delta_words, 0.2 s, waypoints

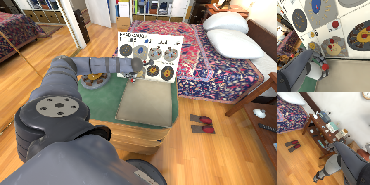R 476 260 163, 0 100 0, 97 0 23, 96, tips 15 -12 123, 21 106 124, 4 106 125, -13 107 122, -28 104 102. L -43 521 549, 0 100 0, 43 0 -90, 20, tips 15 -28 125, 24 -64 125, 6 -63 126, -10 -40 66, -21 -39 59. Base. Camera 554, 0 77 64, 100 0 0

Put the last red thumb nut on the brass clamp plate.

R right 0 L up 1 close 15t500496500i500502500m500502499r500500500l500499499 B500500500
